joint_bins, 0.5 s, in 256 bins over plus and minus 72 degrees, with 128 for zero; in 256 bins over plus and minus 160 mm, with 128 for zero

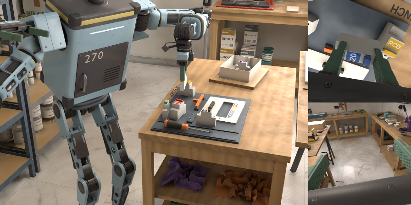R joints 34 54 52 129 -88 79 -6, 372 -436 1333, 91 40 -7, 41 -90 15, 110. L joints 90 75 -74 142 -95 92 -76, 302 293 988, 1 -1 -100, -60 80 -1, 44. Torso joints 472. Base. Camera 1532 -961 1678, -68 60 -43, 66 75 -1

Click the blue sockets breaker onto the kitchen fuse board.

128 128 128 128 128 128 128 255 128 158 136 116 139 127 118 79 128 128 128 128
